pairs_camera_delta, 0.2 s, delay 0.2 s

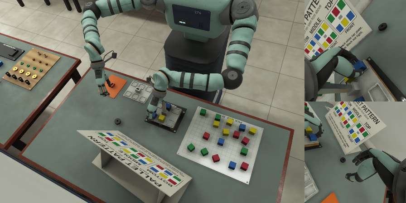R -212 -58 1106, 25 55 80, -11 83 -54, 38, tips 13 14 104, 18 65 105, 3 64 105. L 5 61 1120, 7 55 83, 45 -76 47, 25, tips 12 -22 104, 17 -59 105, 3 -60 105. Base. Camera 1008, -11 -55 -83

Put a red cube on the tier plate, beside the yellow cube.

R: position x=+0 y=+0 z=+0 rotation rx=+0.0 ry=+0.0 rz=+0.0 grip=+1 thumb thumb_x=+0 thumb_y=+0 thumb_z=+0 index index_x=+0 index_y=+0 index_z=+0 middle middle_x=+0 middle_y=+0 middle_z=+0 | L: position x=+17 y=-32 z=-35 rotation rx=+0.0 ry=+0.3 rz=+0.4 grip=+13 thumb thumb_x=+0 thumb_y=+8 thumb_z=+0 index index_x=+0 index_y=-5 index_z=+0 middle middle_x=+0 middle_y=-4 middle_z=+0 | base forward=+0 left=+0 turn_left=+0.0
